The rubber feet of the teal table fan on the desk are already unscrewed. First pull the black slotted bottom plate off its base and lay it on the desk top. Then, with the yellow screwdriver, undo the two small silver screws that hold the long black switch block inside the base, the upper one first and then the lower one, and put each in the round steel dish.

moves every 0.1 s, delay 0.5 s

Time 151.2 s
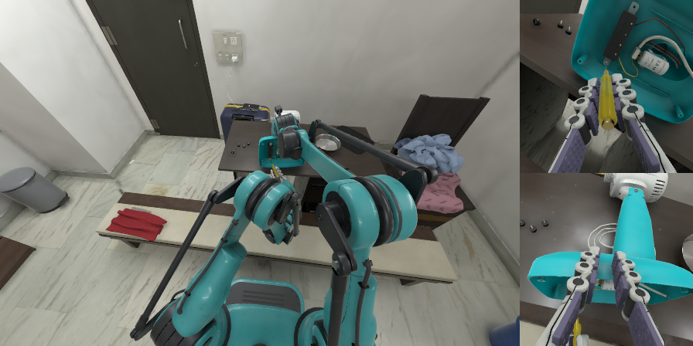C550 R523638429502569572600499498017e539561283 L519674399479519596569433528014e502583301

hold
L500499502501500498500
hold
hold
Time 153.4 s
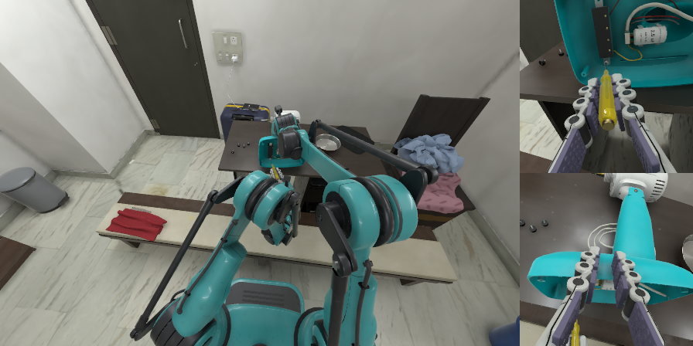C550 R523638428502569572600499498017e539561283 L519675398480519596598514517014e502583301

L498496499485514571500
L499497500486513567500
L499497501490509548500
L499498503496505523500
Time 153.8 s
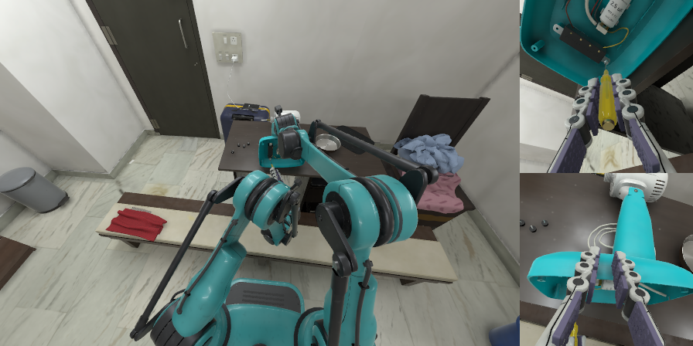C550 R523638428502569572600499498017e539561283 L518675398480519596566575499014e502583301

L499499502502499492500
L500500501507494468500
L500500501510491453500
L500500501511489446500
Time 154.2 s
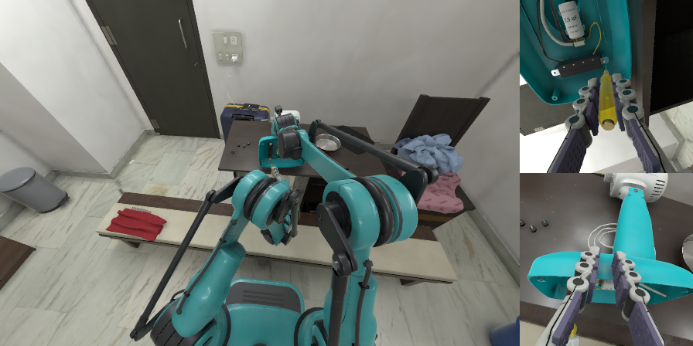C550 R523638428502569572600499498017e539561283 L518674398480519596487597478014e501582301

L501500501512489443500
L501500501512489445500
L500499501509492460500
L500499501505496477500
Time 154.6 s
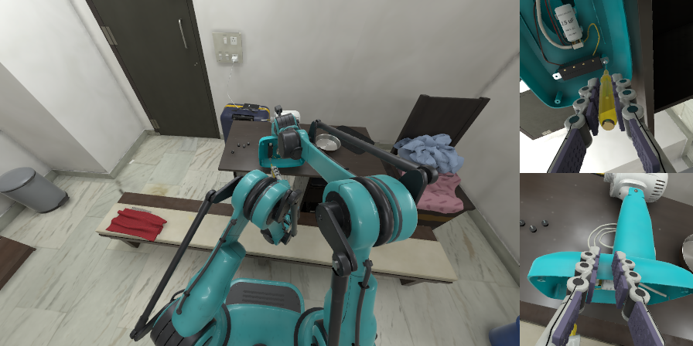C550 R523638428502569572600499498017e539561283 L518674398480519596508598482014e501583301

hold
hold
hold
hold
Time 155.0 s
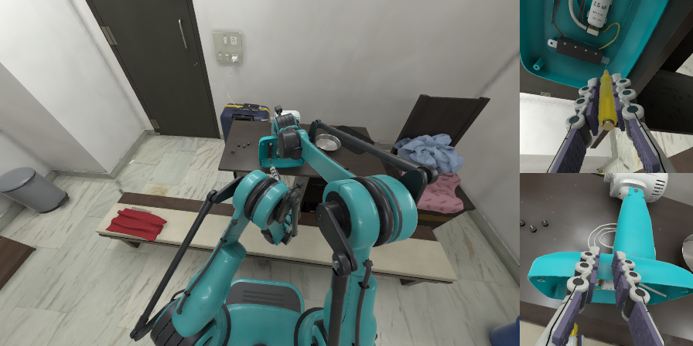C550 R523638428502569572600499498017e539561283 L518675398479519596563578498014e501583301

hold
hold
hold
hold
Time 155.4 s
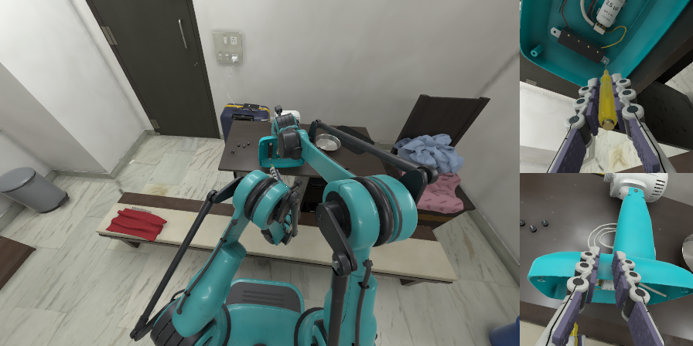C550 R523638428502569572600499498017e539561283 L518675398480519596569573500014e501583301

hold
hold
hold
hold
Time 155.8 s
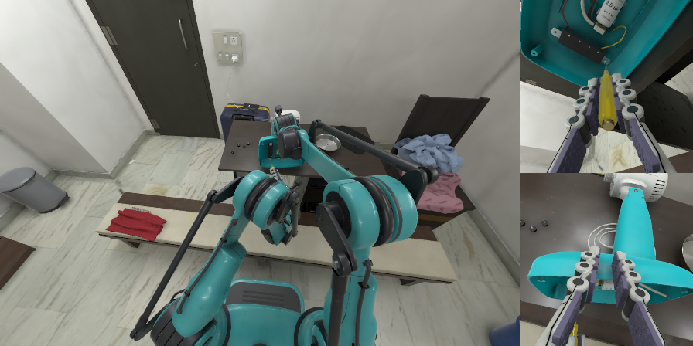C550 R523638428502569572600499498017e539561283 L518675398480519596569573500014e501583301

hold
hold
hold
hold
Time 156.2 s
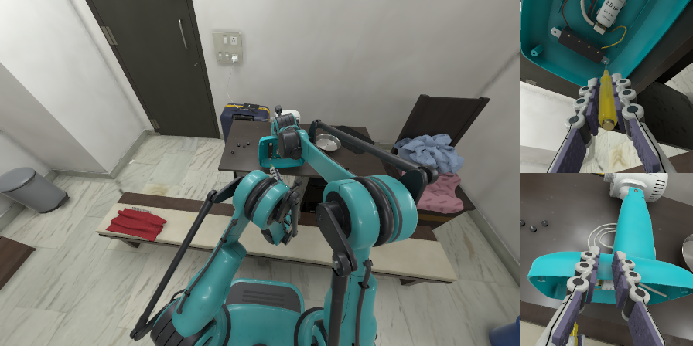C550 R523638428502569572600499498017e539561283 L518675398480519596569573500014e501583301

hold
hold
hold
hold
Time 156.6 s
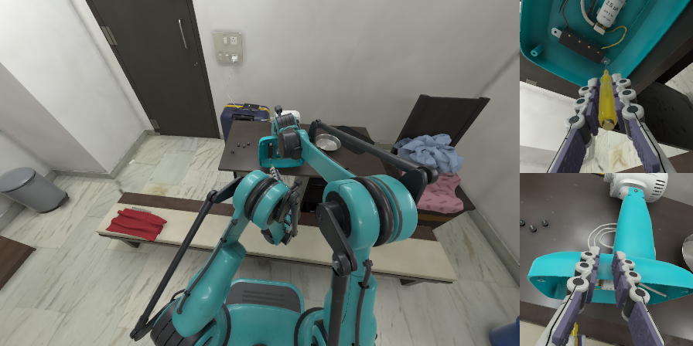C550 R523638428502569572600499498017e539561283 L518675398480519596569573500014e501583301

hold
R500499497
R501492491
R501486482
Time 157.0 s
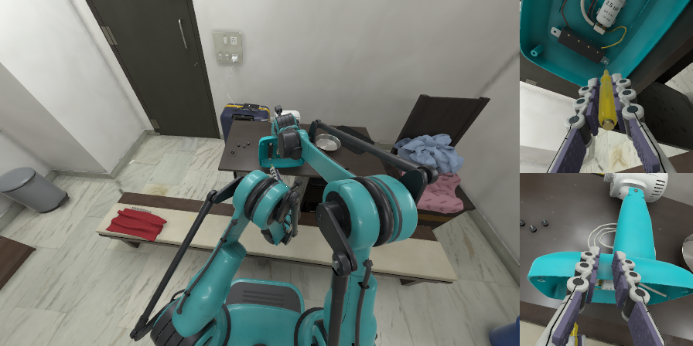C550 R523638428502569572600499498017e539561283 L518675398480519596569573500014e501583301

R501488468499500500500
R499499459498499500500
R492521465496498500500
R484542478493496500500
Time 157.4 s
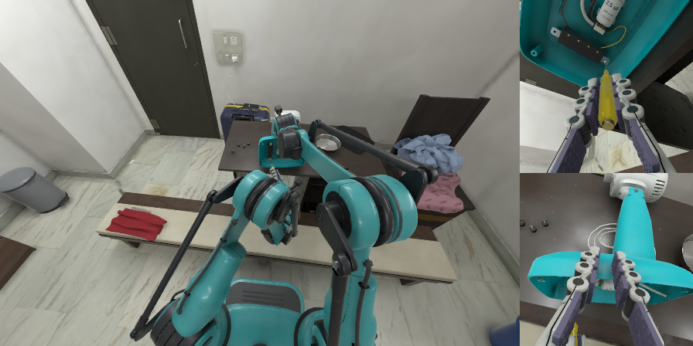C550 R523638428502569572600499498017e539561283 L518675398480519596569573500014e501583301

R478556490491495500500 L499499501
R476560496490494500500
R481555500492495500500
R486547503494496500500
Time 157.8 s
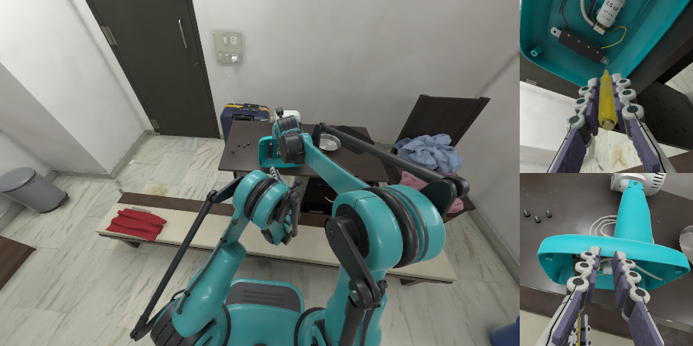C550 R523637417501571571600499499017e540557274 L518675398480519596569573500014e501583301

R492539505
R496532505
R498528506
R499525506
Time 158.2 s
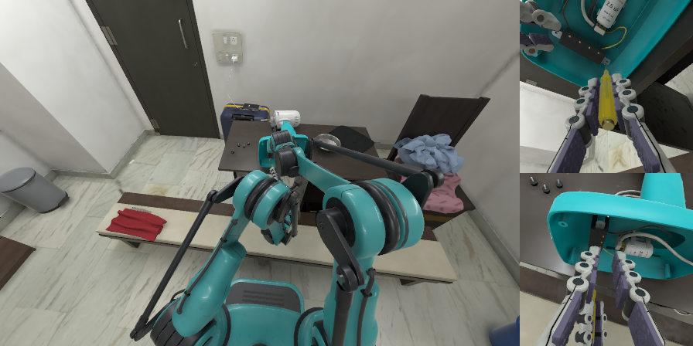C550 R516656415497577564600499505017e537561283 L518675398480519596569573500014e501583301

R499517505
R499509502
hold
hold
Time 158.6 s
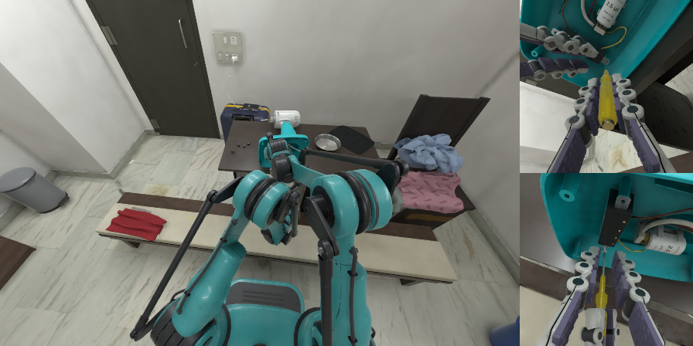C550 R514669416496579562600499507017e535566290 L518675398480519596569573500014e501583301

hold
hold
hold
R500501501499500500500
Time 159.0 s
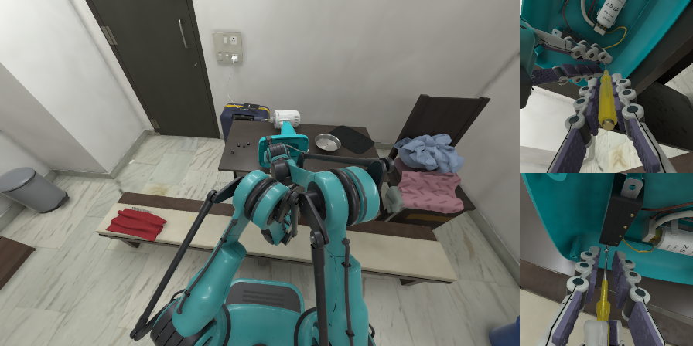C550 R514673418496579562600499507017e535569294 L518675398480519596569573500014e501583301

R500504502
R500505504
R499505504
R499504504
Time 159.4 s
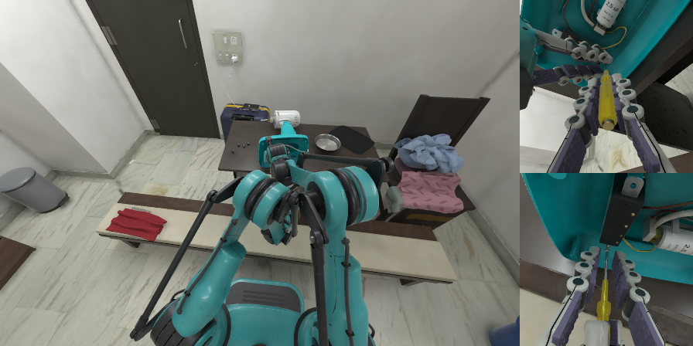C550 R514674418496579561600499507017e535569294 L518675398480519596569573500014e501583301

R499503503
hold
R500500500
hold
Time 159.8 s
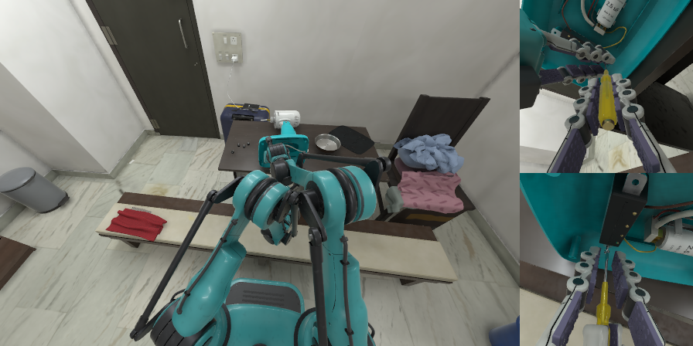C550 R514675419496579561600499507017e534570295 L518675398480519596569573500014e501583301

hold
hold
hold
hold
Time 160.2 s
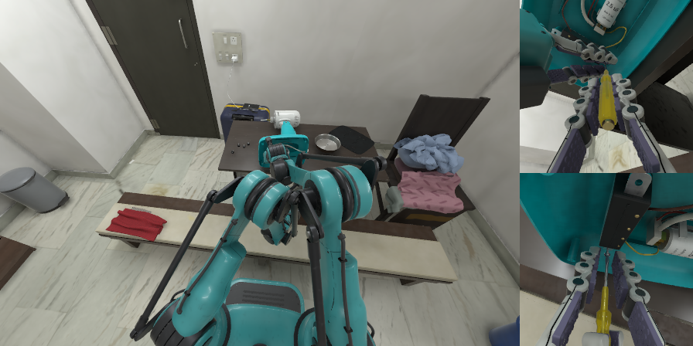C550 R513677420496579561600499507017e534571296 L518675398480519596569573500014e501583301

hold
hold
R500499500500500500483
hold
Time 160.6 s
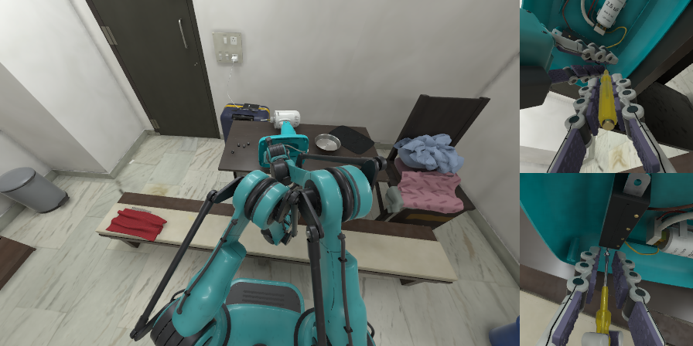C550 R514677420496579561600499507017e534571297 L518675398480519596569573500014e501583301

hold
hold
R500498499
hold
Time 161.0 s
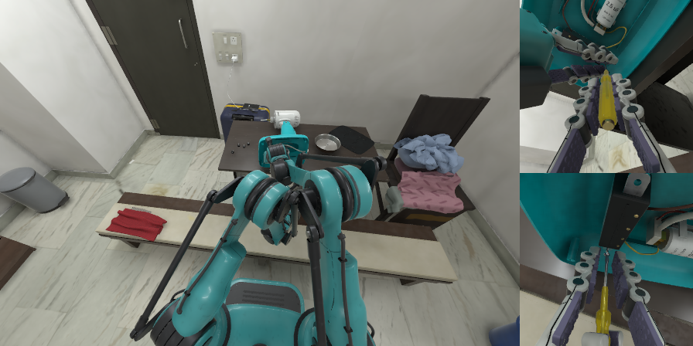C550 R514677420496579561600499507017e534571297 L518675398480519596569573500014e501583301

hold
hold
hold
hold
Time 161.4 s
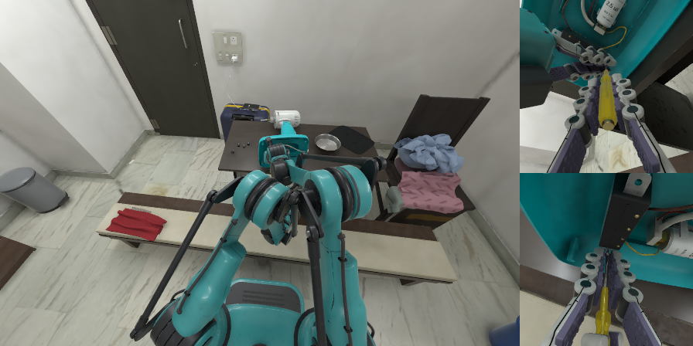C550 R514677420496579561600500507006e534571297 L518675398480519596569573500014e501583301

hold
hold
hold
L500499500
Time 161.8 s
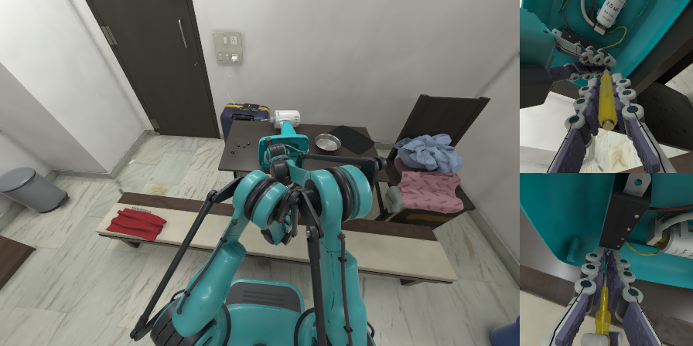C550 R514677420496579561600500507006e534571297 L518675398480519596569573500014e501583301

L500498498
R500498498 L500498496
R500498496 L500498494
R500497494 L500498493
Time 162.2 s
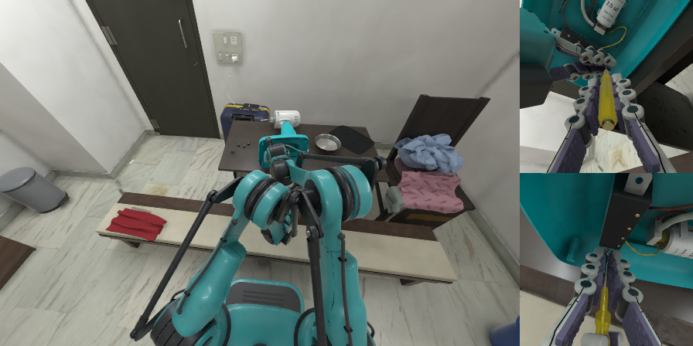C550 R514677420496579561600500507006e534571297 L518675398480519596569573500014e501583301

R500497493 L500497492
R500497492 L500497493
R500498493 L500497493499500500500
R500498495
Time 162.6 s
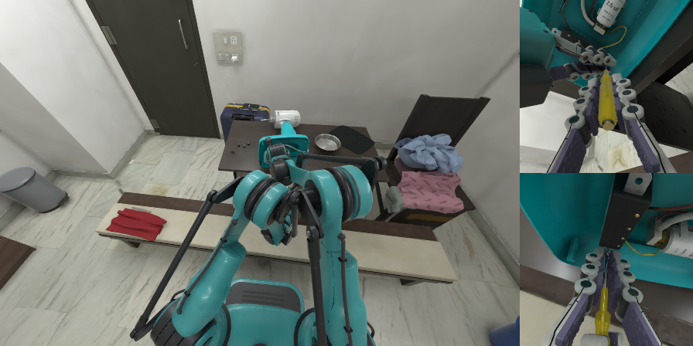C550 R514677420496579561600500507006e534571296 L518675398480519596569572500014e501583301

hold
L500498499
hold
hold
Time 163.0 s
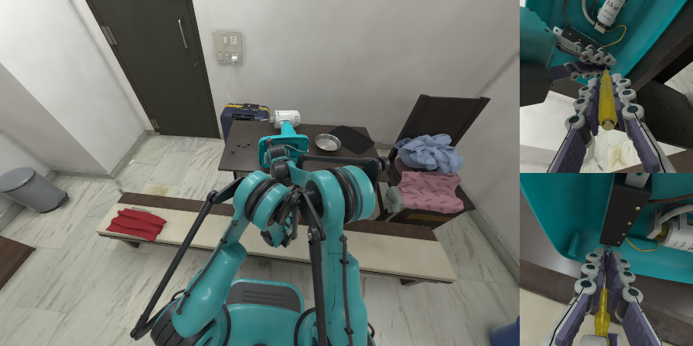C550 R514676417496579561600499507006e534570295 L518674395480519596569572500014e502582300

R499497497 L500497496499500500500
R500495495 L500496493498500500500
R500489493 L501495491
R501483492 L500495490
R503475489 L500494491499500500500
R507469485 L499494491
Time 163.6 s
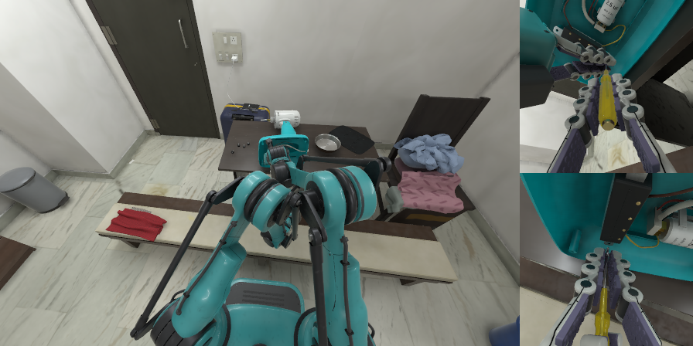C550 R514676417496579561600499507006e534570295 L518674395480520596569572500014e502581299

R519462482501502500500 L496490491500499499500
R532459482502504500500 L489486491500499497500
R548466488503508500500 L473481493501496490500
R558476495504510500500 L457478496503492482500
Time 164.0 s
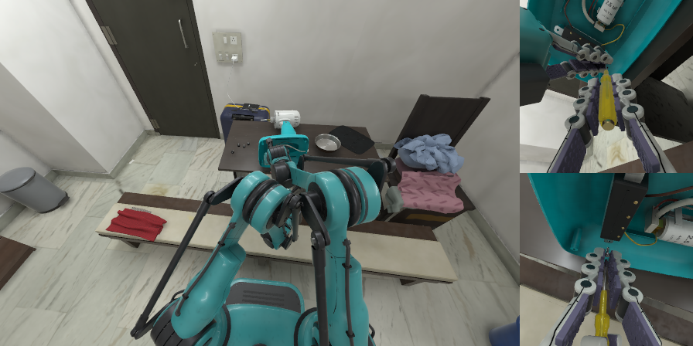C550 R514673415496579561600499507006e535567291 L518673392480522596569572498014e501579297

R565483501505512499500 L447479504505489476500
R568487504505513499500 L445484513507488474500
R569488505505513499500 L452494527511487475500
R569490507505513499500 L460504540514488476500
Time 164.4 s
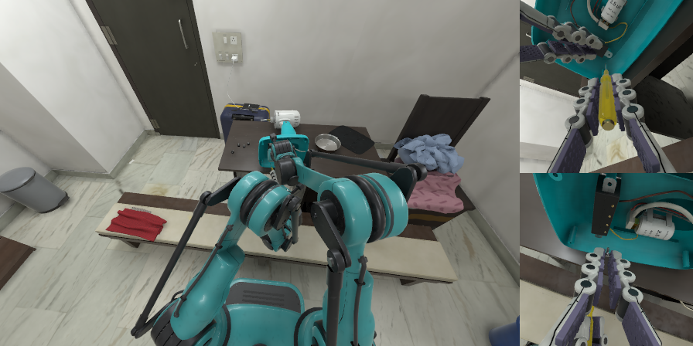C550 R519663410497579561600500505006e538561283 L517671390480522595570572498014e500577295

R567494514505512498500 L468513550517489478500
R565498522505512498500 L471517555517490480500
R559504531504511498500 L472518556517491481500
R553508539504510499500 L473519554517492481500
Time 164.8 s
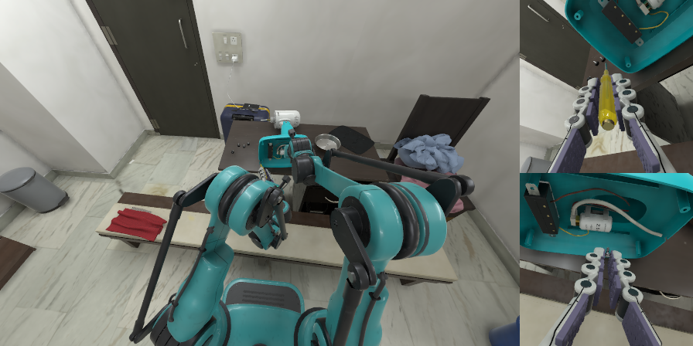C550 R539656410505576565600500493006e543558278 L502665391475524594584553509014e491570294

R546513546503508499500 L478522548515494484500
R541516551503507499500 L485524539512495488500
R538518553503506499500 L493523527507497493500
R537519554503506499500 L498519515
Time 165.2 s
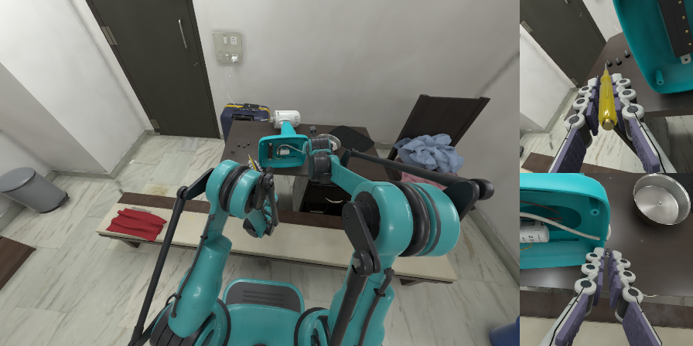C550 R564655416516572567598499478006e549561282 L489668408467513594593524529014e488582309

R536519554503506499500 L501511506
R535519552503506499500
R529517545503505499500
R523513535
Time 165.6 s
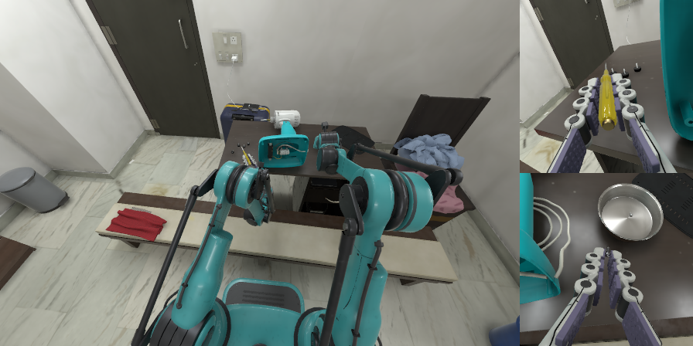C550 R578659429522570568595500470006e553567293 L482675422463505593593504537014e487593318

R514507521502502500500
L499498499
hold
hold
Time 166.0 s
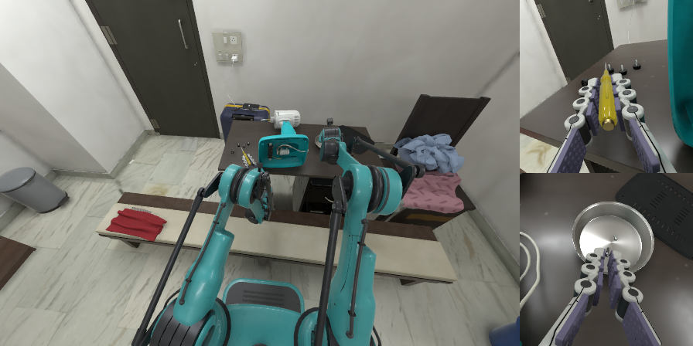C550 R591665447527568568593500463006e557582307 L482680426461503592592500539014e488599321

hold
hold
hold
hold
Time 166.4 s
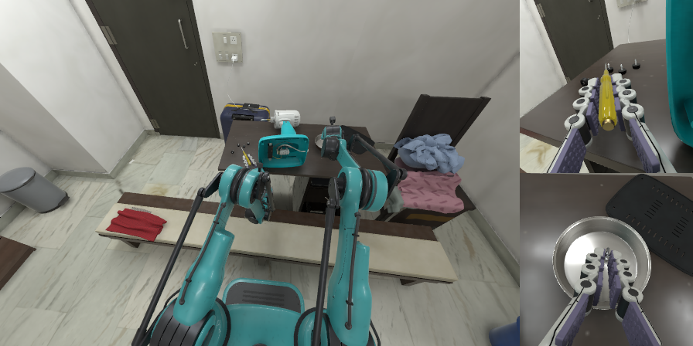C550 R597669456529567568592501460006e560592314 L482680426461504592592500539014e488599321

L499498500
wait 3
R501504503500500499500 L499504499
R502510506 L499510499
R503518508 L499515499
R502523506 L500515499
R502525503 L500512498
